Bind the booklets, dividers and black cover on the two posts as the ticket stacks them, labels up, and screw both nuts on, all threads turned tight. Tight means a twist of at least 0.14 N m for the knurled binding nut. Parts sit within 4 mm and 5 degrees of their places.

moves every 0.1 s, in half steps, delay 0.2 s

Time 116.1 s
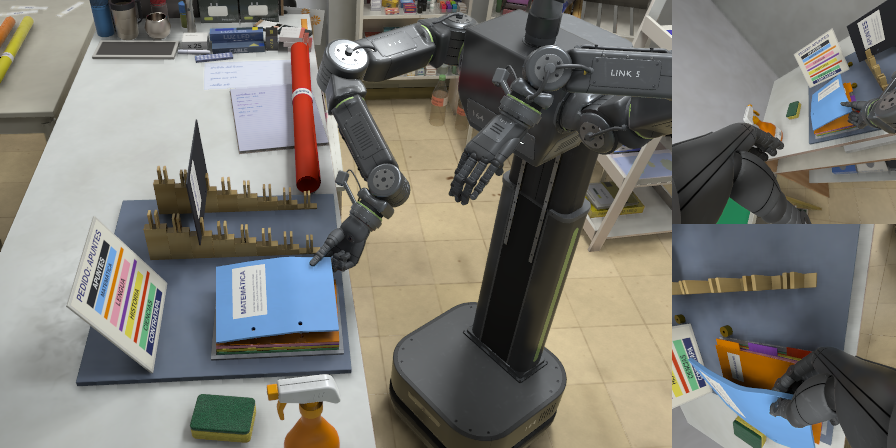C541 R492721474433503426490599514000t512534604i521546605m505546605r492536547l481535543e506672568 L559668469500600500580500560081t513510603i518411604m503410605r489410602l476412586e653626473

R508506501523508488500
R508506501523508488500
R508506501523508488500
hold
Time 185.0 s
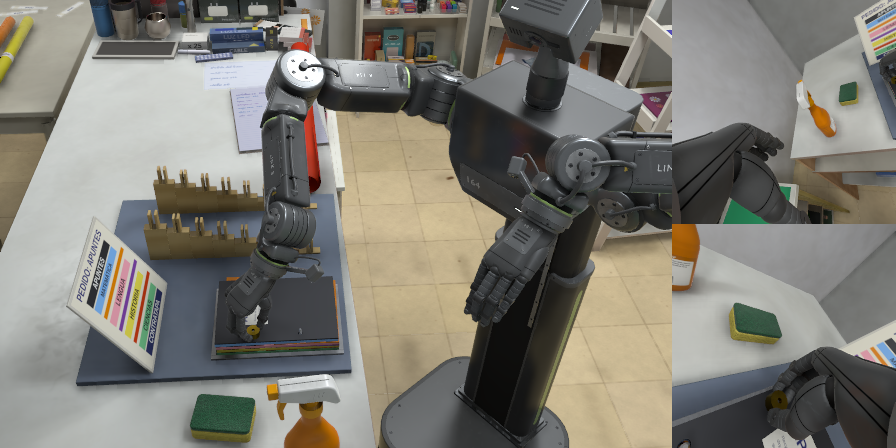C541 R467729442502600501412502453014t512526604i520554605m505552605r492533549l482534545e486657522 L556668408500600500575500566081t513510603i518411604m503410605r489410602l476412586e650626419

R500498502502632502500t502509498m500498500l500501499e582494376
R502498502502606502500t502510497r500501499e581492394
R502498502502576502500t502509498i500497499m500499500e571492418
R500496500500546502500t502508498r500501499
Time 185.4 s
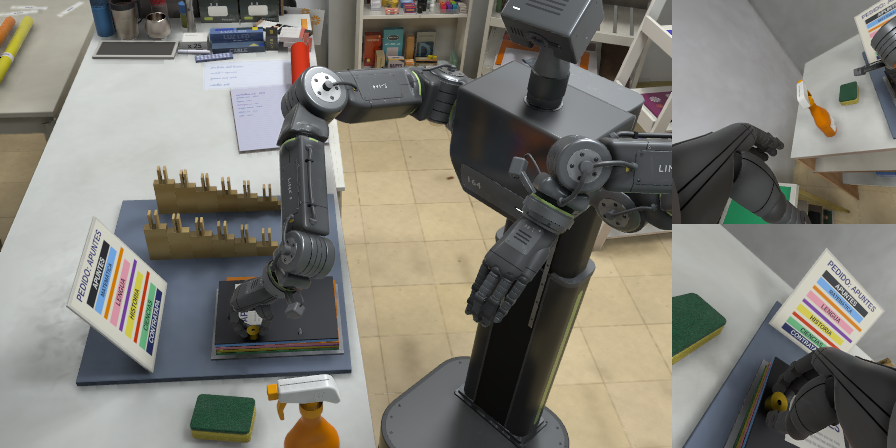C541 R467729442501600500404501528014t512524604i520552605m505551605r492534548l482535543e497655504 L556668407500600500575500566081t513510603i518411604m503410605r489410602l476412586e650626419

R500498502500524502500t502507498r499501500
R500498502i499497499l500500501
Rr500500501
Rt503509498i499496499
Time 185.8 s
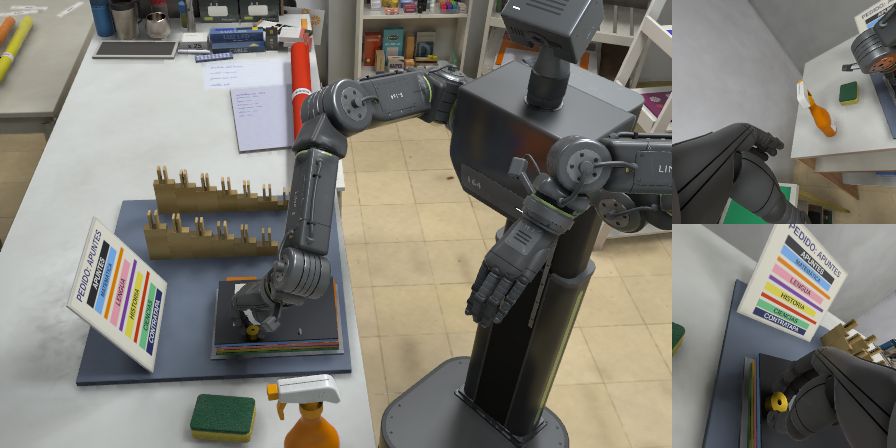C541 R467729441500600500414500551015t511525604i520553605m505552605r492535547l482535543e502655498 L556668407500600500575500566081t513510603i518411604m503410605r489410602l476412586e650625419

Rt504512497i499494498m500496498
Rt503511497r500501499l500500499
R500498502500490500500t501504499i500498499m500498499l500500499
R500498502500478500500t499499500i500501500m500501500r500499500l500500501
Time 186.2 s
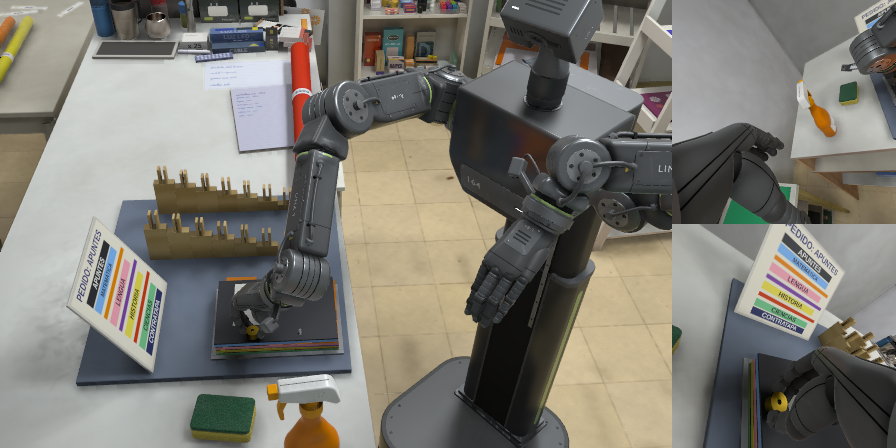C541 R467729441500600500415500553014t512525604i520553605m505552605r492535548l482535544e503655498 L556668407500600500575500566081t513510603i518411604m503410605r489410602l476412586e650625419

R500498504500450500500t500498500i500501500m500502500r500499501l500500501
R500498504500420500500t500498500i500502500m500502500e455480563
R502498504500390500500t500498500i500502500m500503500e430494593
R502498504498370498500t500497500i500504500m500504500e414514617
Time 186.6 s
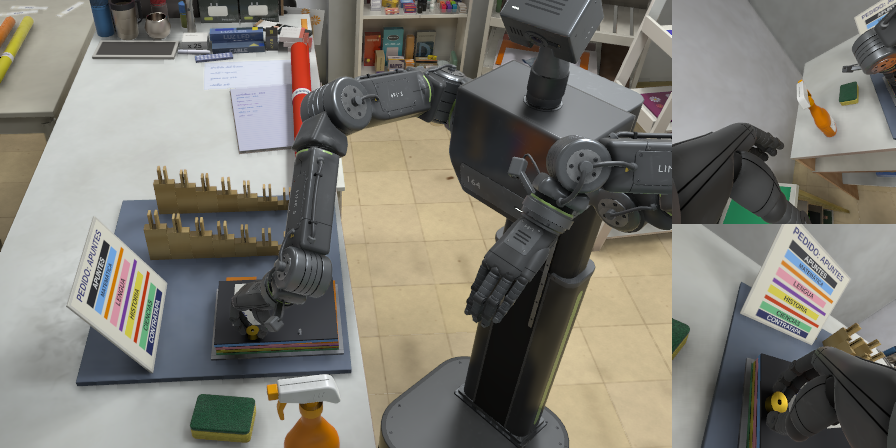C541 R467729441500600500408500538018t511523604i520554605m505553605r492535548l481535544e500652502 L556668407500600500575500566081t513510603i518411604m503410605r489410602l476412586e650626419

R502496502498358498500m500503500e413534631
R502496502498352500500m500503500r500500501l500500501
R502496504498352500500t501499500r500500503l501499502
R502496504496354500500r500499503l500499503
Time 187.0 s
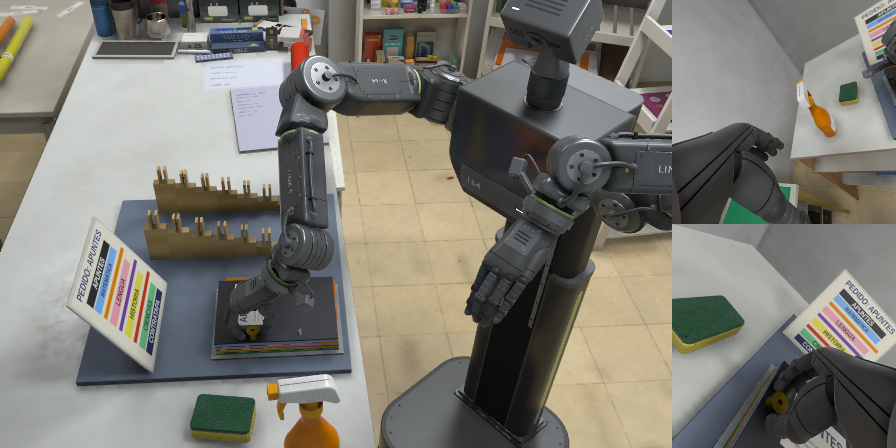C541 R467729441501600501405502470025t511520604i520558605m505557605r492535548l481535544e487655521 L556668407500600500575500566081t513510603i518411604m503410605r489410602l476412586e650626419

R502496504496360500500r500500502l501498503
R498496502494366500500r500500502l501499503
R496496502494370500500e482572527
R494496500496368500500r500500502
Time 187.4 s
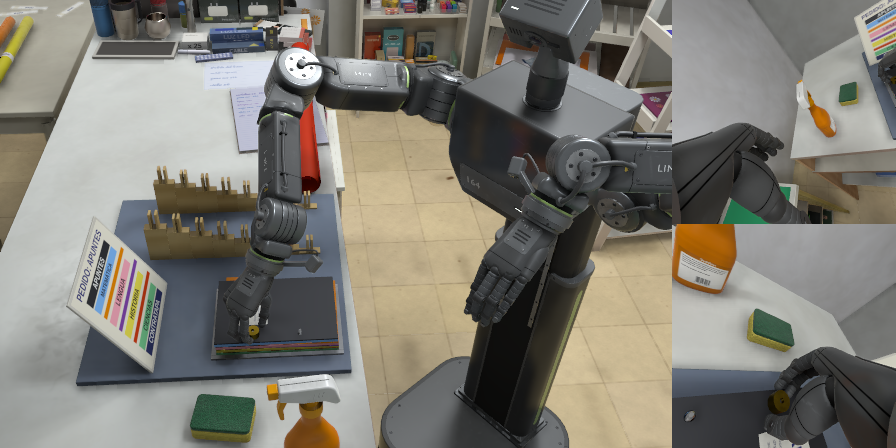C541 R468729442501600503455503411026t512520604i520559605m505559605r492535551l482533547e481661534 L556668407500600500575500566081t513510603i518411604m503410605r489410602l476412586e650626419

R498496500494366500500l500500501
R502496500494366498500r500500502l500500501
R504498500494378496500e525558414
R506498502494404496500
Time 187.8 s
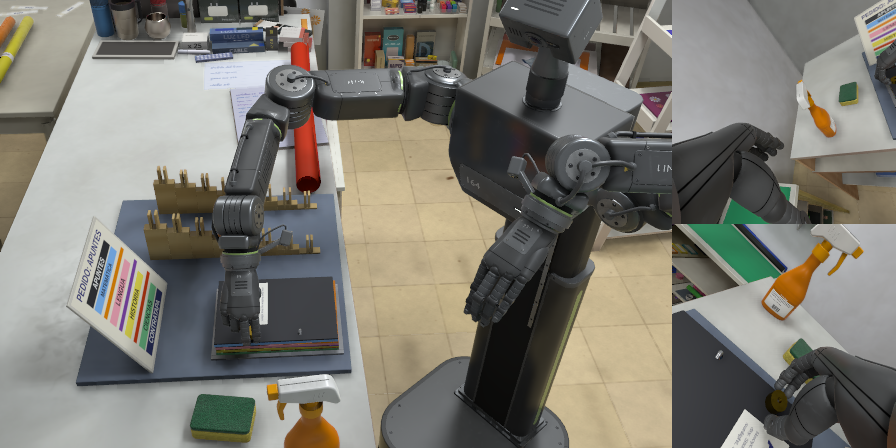C541 R466729442499600503525503403026t512520604i520559605m505559605r492535554l482533549e480674531 L556668407500600500575500566081t513510603i518411604m503410605r489410602l476412586e650626419

R506498500496438498500t501503500i500497500m501497500r500499501
R506498502498478500500t501504500i500496500m501496500
R502498504498516500500t500504500i500496500m500496500
R502500504500556502500t500504500i500497500m500497500
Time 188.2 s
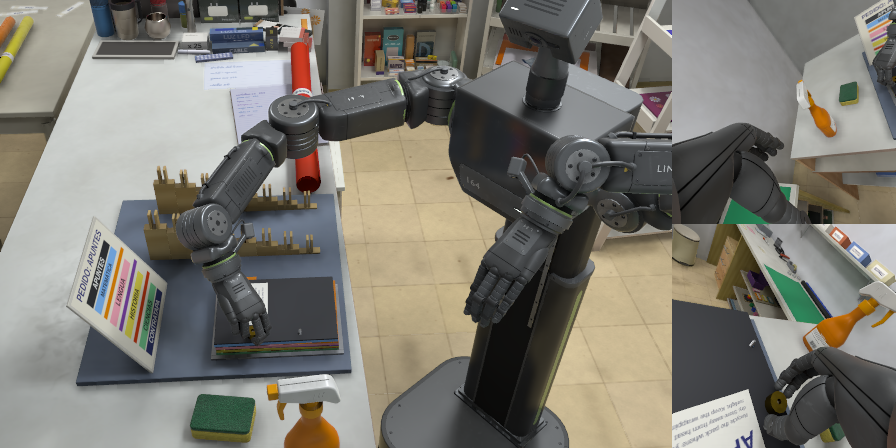C541 R467729441500600500568500427023t512521604i520557605m505557605r492534555l482533550e483679521 L556668407500600500575500566081t513510603i518411604m503410605r489410602l476412586e650626419

R500500504500590502500t500504499i500499499e476466574 Le496498500
R502498504500616502500t501513496i499495498m500495497r500500498l500500499
R502498504498628500500t503522491i498490496m499490495l500500498
R504498502496628498500t503524490i498487496m499488495r500500497e506400525
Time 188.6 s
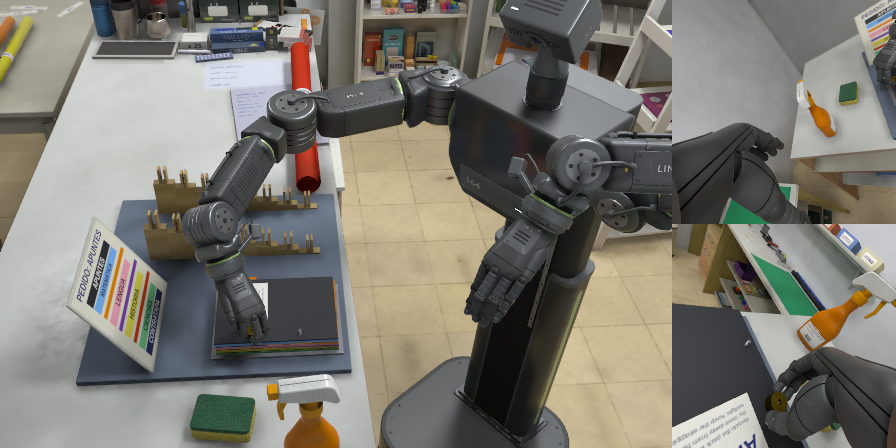C541 R466729441499600502542502409017t513525604i520555605m505554605r492534555l482533550e480674531 L556668407500600500575500566081t513510603i518411604m503410605r489410602l476412586e650626420

R506498502494624498500t503524490i498486496m499488495l501500498e516402495
R506498502496626498500r500500498l501501498e516438479
R504498500496636500500t502524490r500500498
R502498500496644502500t503522491m501489495r500500498l500500498
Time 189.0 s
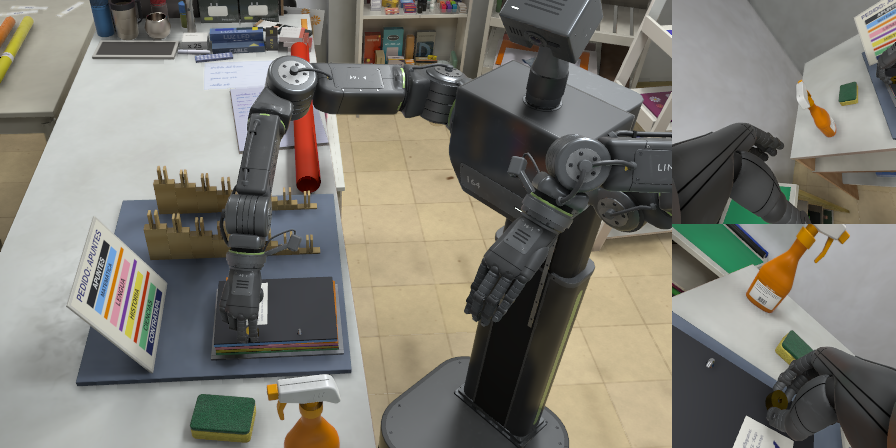C541 R466729442500600502474502403013t513527603i520553605m504553604r492534552l482533547e481660534 L556668408500600500575500566081t513510603i518411604m503410605r489410602l476412586e650625420

R500496500496650504500t503520492m501490496r500500498l500500498
R500498500498652504500t503518493i498488496m501491496r500500498e543494395
R500498500500652502500t502516494i498490497m500492497r500500498l500500498e558492378
R500498500500646502500t502514495i498492497m500494497r500501498l500501498e566498377
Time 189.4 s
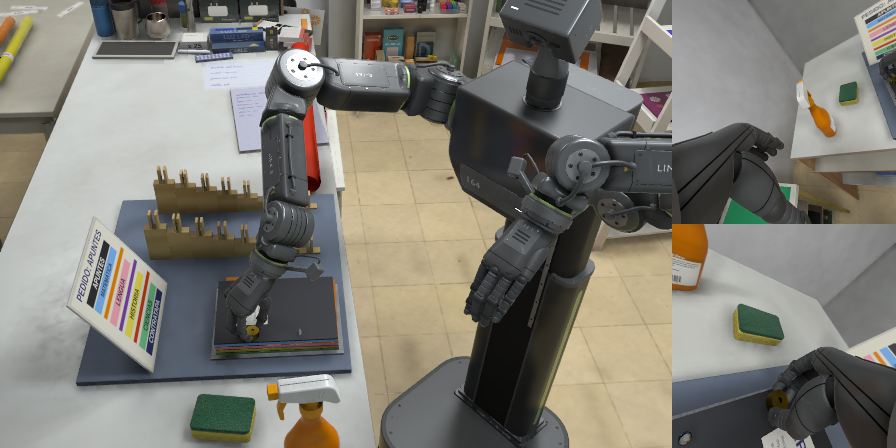C541 R467729442501600501414501449013t512527603i521554605m505553604r492534550l482534545e485657523 L556668407500600500575500566081t513510603i518411604m503410605r489410602l476412586e650625420

R502500502502636502500t502514496m500495498e580496376
R502498502502614502500t502513496i498494498m500496498e583494390
R504498502502584502500e575492412
R504496502500546502500t501507498i499497499m500498499
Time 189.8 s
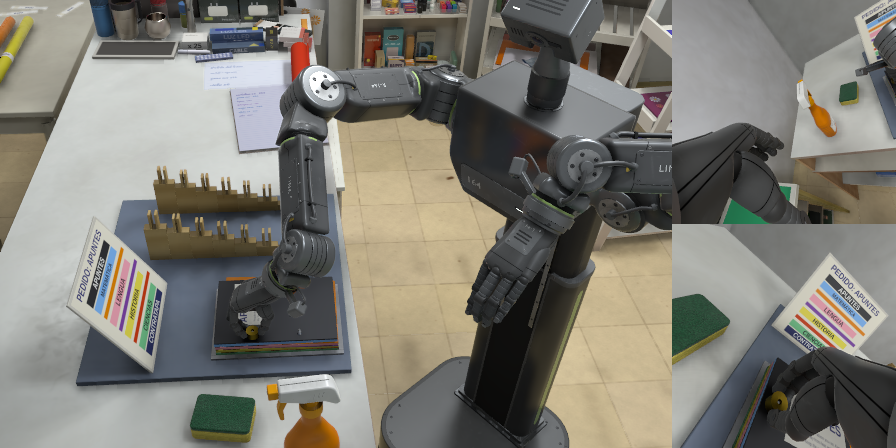C541 R467729441501600500403501524014t512525604i520552604m505552604r492534548l482535543e496656504 L556668407500600500575500566081t513510603i518411604m503410605r489410602l476412586e650626420

R502496502500510500500t500499500i501500500m500499500
R502496504500468498500i500501500m500501500
R502498504500430498500t501498500i500501500m500501500e466480549
R502498504500398498500t501498500i500502500m500502500e437492585
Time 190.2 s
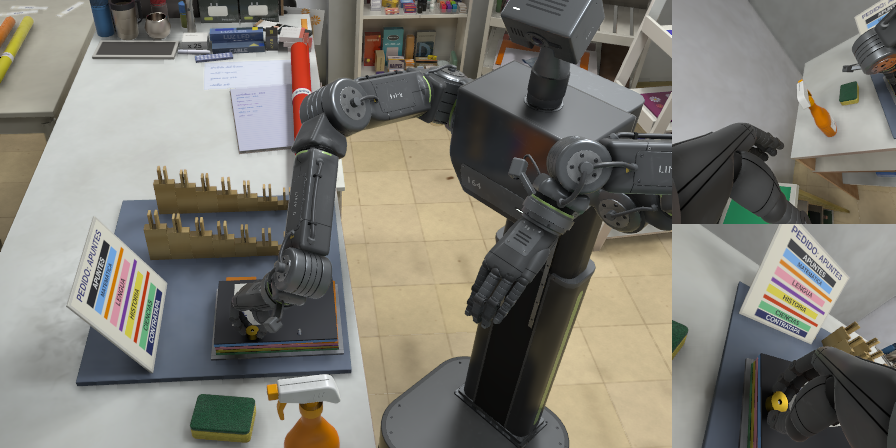C541 R467729441500600500412500547016t511524604i521553605m504552604r492534548l482535543e501653500 L556668407500600500575500566081t513510603i518411604m503410605r489410602l476412586e650625420

R504498502500374500500t500498500i500503500m500503500e421508610
R504496502498360500500t499498500i500502500e413530627
R502496502498354500500t500498500m500502500r500500502l500499501
R502496504498352500500i500502500m500502500r500500503l500499503
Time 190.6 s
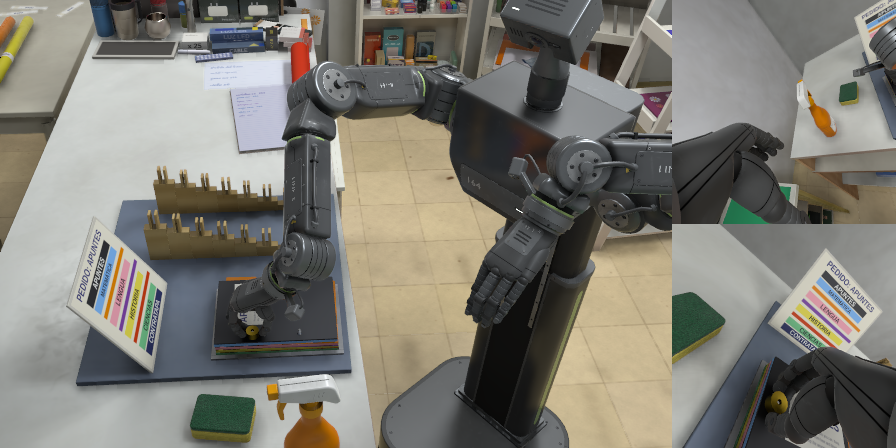C541 R467729441501600501400501493021t512521604i520556605m504555604r492534548l482535543e490653515 L556668407500600500575500566081t513510603i518411604m503410605r489410602l476412586e650626420

R502496504498354500500m501502501r500499503l501498503
R502498504496358500500i500502501m501502501r499499505l500499504
R500496502496364500500
R496496500494370500500m500501500r500501503l500500502e479570532
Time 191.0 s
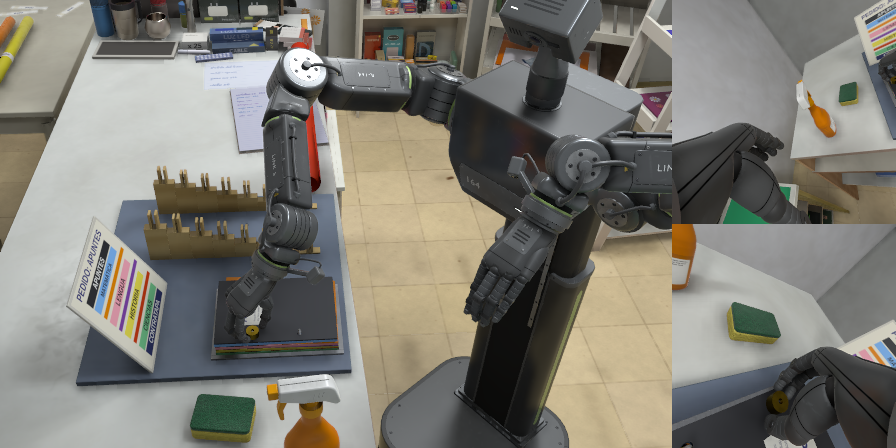C541 R467729442501600503436502423025t512520604i520558605m505558605r492534551l482533546e482658531 L556668407500600500575500566081t513510603i518411604m503410605r489410602l476412586e650626420

R496496500494368500500t501500501r500500501l500500501
R496496500494364498500r500500501l500500501
R500496500494366498500r500500501l500500502
R504498500494374496500
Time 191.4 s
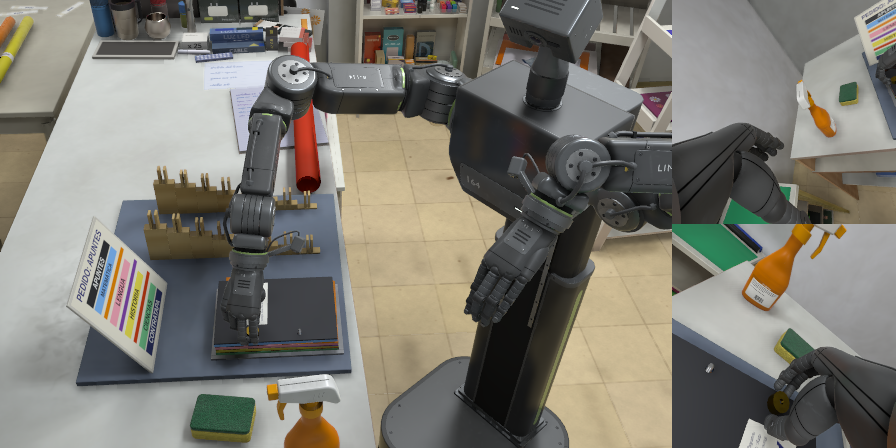C541 R467729442499600503503503400026t512520604i520559606m505559605r492534554l482533548e480670534 L556668407500600500575500566081t513510603i518411604m503410605r489410602l476412586e650625419

R506498502494400496500
R506498502496430498500t500504500i500496500m500497500
R506498502496470500500t500506500i500494500m500495500e511504467
R504500504498506500500m500495500
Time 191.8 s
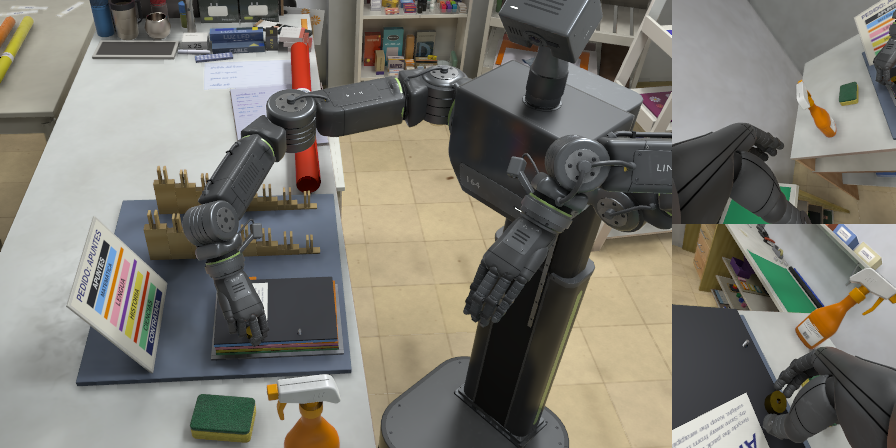C541 R466729441500600501562501422026t513520605i520559606m505559605r492534555l482533550e483679523 L556668407500600500575500566081t513510603i518411604m503410605r489410602l476412586e650625420

R502498504500548500500t500504499i499498499m500499499
R500500504502584500500m500498500
R500498502502612502500e480446575
R502498502500628502500t500504499i500499500m500499500
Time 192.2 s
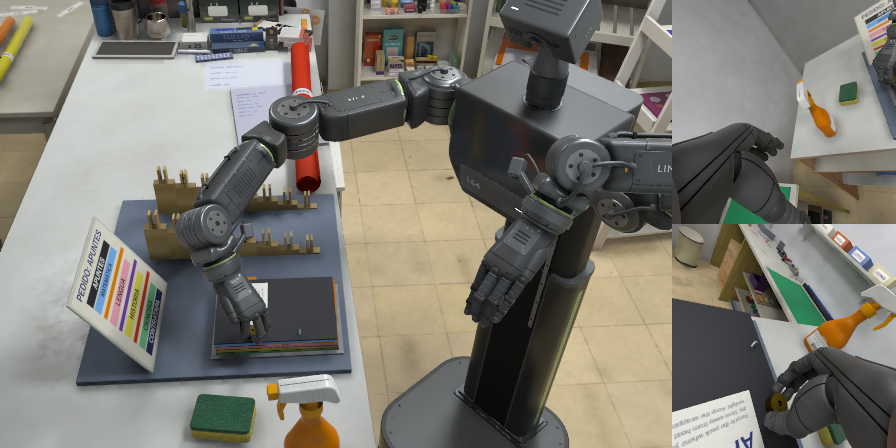C541 R466729442500600501558500419018t512524605i520553605m505555605r492534555l482533550e481677527 L556668407500600500575500566081t513510603i518411604m503410605r489410602l476412586e650626420

R504498502496630500500t501513496i499493498m500495497r500500499l501500499
R506498502494626498500t502522492i498488496m500491495r500500497l501500498
R506498502494626498500t503525490i498486495m499489495e515432485
R504498502496632500500t503525490l501500498
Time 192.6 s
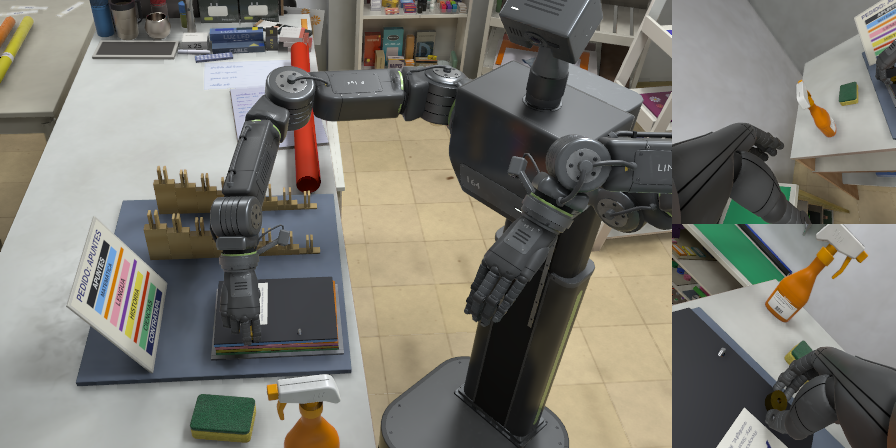C541 R466729442499600503494503400015t513526604i520554605m505554604r492534555l482533550e480663534 L556668407500600500575500566081t513510603i518411604m503410605r489410602l476412586e650626420

R502496500496642502500t504524490r500500498l501500498
R500496500496648504500t504522491r500500498
R500496500498652504500t504519492i498488496m501490496r500500498l500500498e538498401
R500498500498652504500t504516494i498491497m501493497r500500498l500500498e552500384
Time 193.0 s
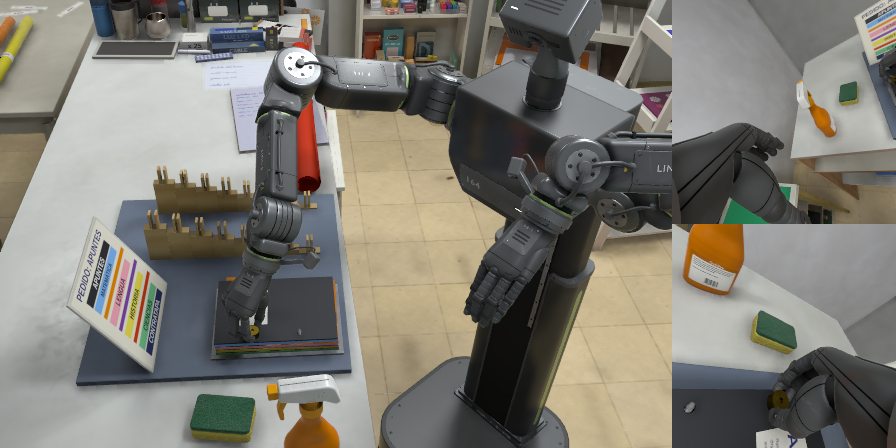C541 R467729442501600502429502429013t511528604i520553605m504553604r492534552l483533547e484657527 L556668407500600500575500566081t513510603i518411604m503410605r489410602l476412586e650625420

R500498500500648504500t503514495i498492498m501495498r500500498l500500498e564500379
R502498502502640502500t503513496i498493498m500496498r500500498e576498376
R502498502502620502500t503513496m500497499r500501498l500501499e584494386
R502498502502590502500t503512496i499494498m500498499l500501499e578492408
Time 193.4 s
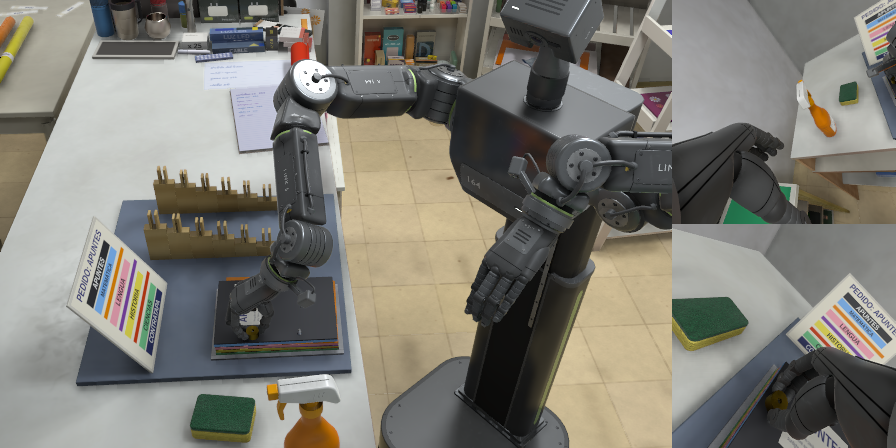C541 R467729442501600500400501503014t512526604i520553605m505552604r492534549l483533545e492656510 L556668407500600500575500566081t513510603i518411604m503410605r489410602l476412586e650625420

R502496502500558502500e559494437
R502496502500532500500t503515496i498493498m500496499r499501499l500501499
Rt504519494i498491497m500494498
Rt504520493i498490497m500493497
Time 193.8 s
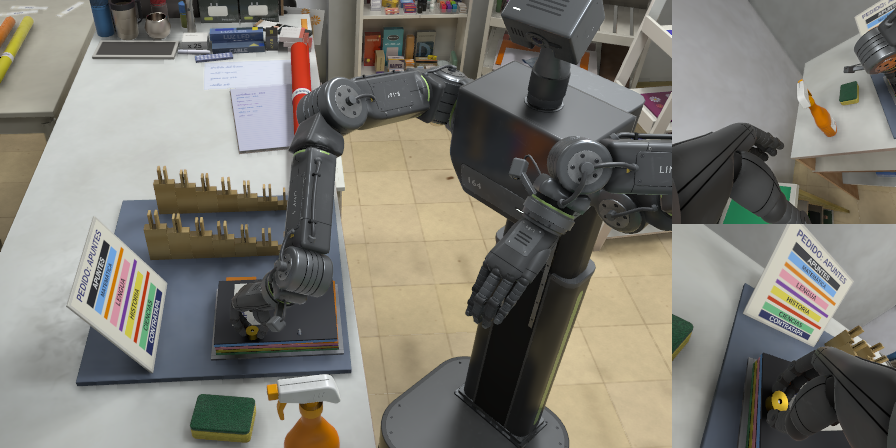C541 R467729441499600500413499549014t512526604i520553605m505553604r492534548l482534544e502655498 L556668407500600500575500566081t513510603i518411604m503410605r489410602l476412586e650625420

Rt504518494i498491497m500495497r500501499
Rt504516495i498493498m500496498
Rt504513496i499494498m500497498
R502498504500496498500t502508498i500497499m500498499
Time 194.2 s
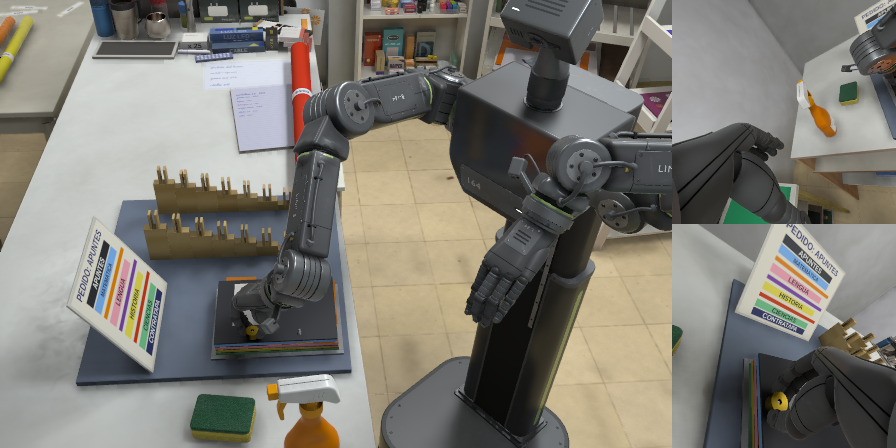C541 R467729441499600500415499552014t511526604i520552605m505552604r491535547l482535543e503655497 L556668407500600500575500566081t513510603i518411604m503410605r489410602l476412586e650626420

R502496504500486498500t500501500i500499500m500499500
R502496504500464498500t500499500i500501500m500501500
R502498504500432498500t500499500i500501500m500502500e464478549
R504500504500402498500t500499500i500502500m500503500e435492583
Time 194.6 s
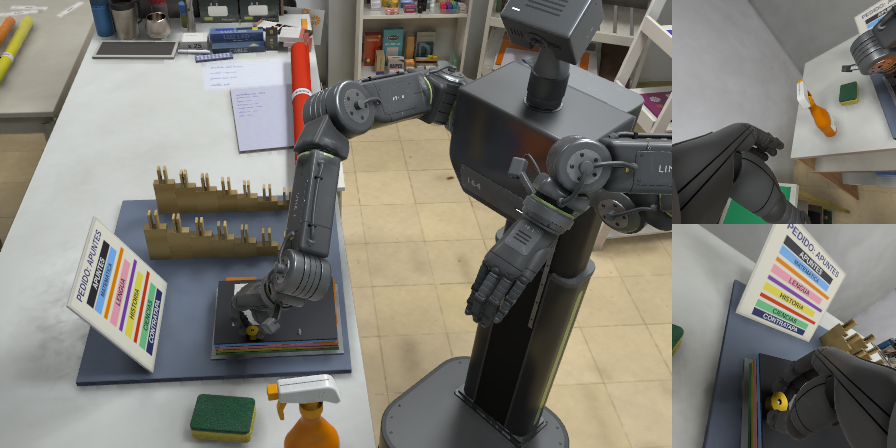C541 R467729441499600500413499549016t511524605i520553605m505553605r492536547l482535543e502653499 L556668407500600500575500566081t513510603i518411604m503410605r489410602l476412586e650626420

R504500502500376498500t500499499i500503500m500503500e419506608
R504498502498362498500t500497499i500504500m500503500e411530627
R502496502498354498500
R502496502498352500500t500498500m500502500r500499504l500499502
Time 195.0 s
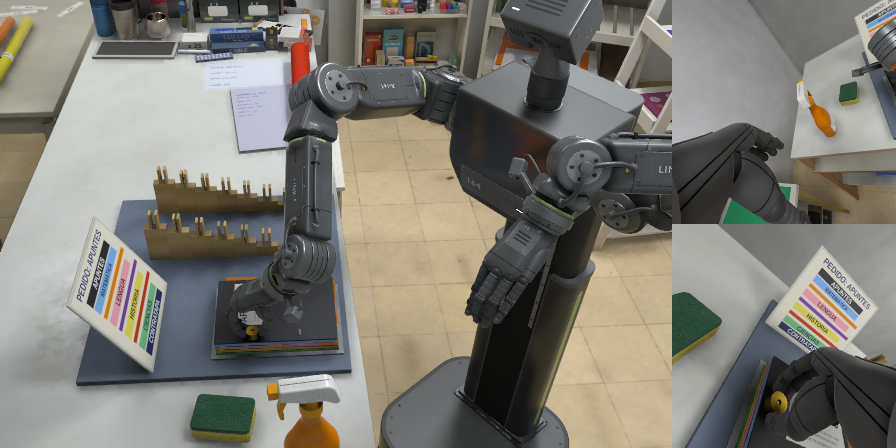C541 R466729441500600501400500497021t512522604i520556605m505556604r492536547l482535543e491653514 L556668407500600500575500566081t513510603i518411604m503410605r489410602l476412586e650625420

R502496502498352500500i500501500l500498502
R502496504498356500500l501498502
R500496502496364500500t501500500r500499504l501499502
R498496502494370500500i500501500r500499504l500500504e477568538
